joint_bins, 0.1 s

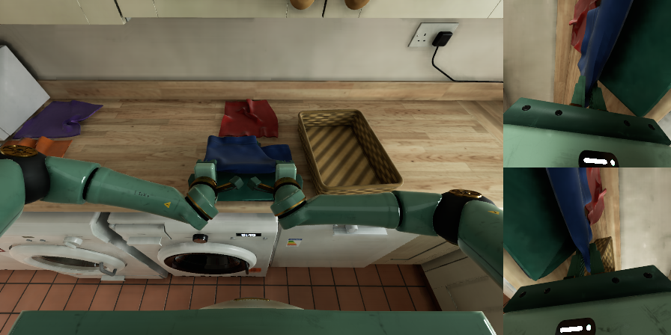R joints 53 28 -95 105 13 -95 36, 498 -85 1027, 90 0 -43, 43 0 90, 11. L joints 70 29 -116 108 20 -97 54, 499 118 1030, 91 0 -43, -43 0 -91, 8. Torso joints 496. Base. Head 0 52. Camera 101 0 1527, 62 0 -78, 0 -100 0

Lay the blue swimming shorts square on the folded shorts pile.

126 128 127 127 125 128 130 12 126 128 128 128 126 126 129 10 128 128 128 128 128 128
